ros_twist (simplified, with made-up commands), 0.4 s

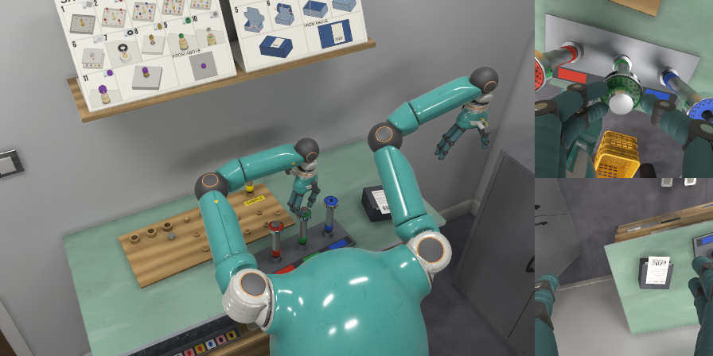R 341 -490 406, 0 0 -100, 0 100 0, 126, tips 0 -75 146, 12 74 147, -12 74 147. L 431 -38 198, 0 -1 -100, 46 -89 1, 31, tips 0 25 146, 12 -24 147, -12 -23 146. Base. Camera -671 374 1376, 72 -19 -67, -26 -96 -1

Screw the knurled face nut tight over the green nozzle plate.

right_twist: {linear: {x: 0.000, y: 0.000, z: 0.000}, angular: {x: 0.00, y: 0.00, z: 0.00}}
right_gripper: {position: 0.126}
right_thumb: {thumb_x: 0.000, thumb_y: 0.000, thumb_z: 0.000}
right_index: {index_x: 0.000, index_y: 0.000, index_z: 0.000}
right_middle: {middle_x: 0.000, middle_y: 0.000, middle_z: 0.000}
left_twist: {linear: {x: 0.001, y: 0.004, z: 0.001}, angular: {x: -0.01, y: 0.02, z: 1.99}}
left_gripper: {position: 0.031}
left_thumb: {thumb_x: 0.000, thumb_y: 0.000, thumb_z: 0.000}
left_index: {index_x: 0.000, index_y: 0.000, index_z: 0.000}
left_middle: {middle_x: 0.000, middle_y: 0.000, middle_z: 0.000}
cmd_vel: {linear: {x: 0.000, y: 0.000}, angular: {z: 0.000}}
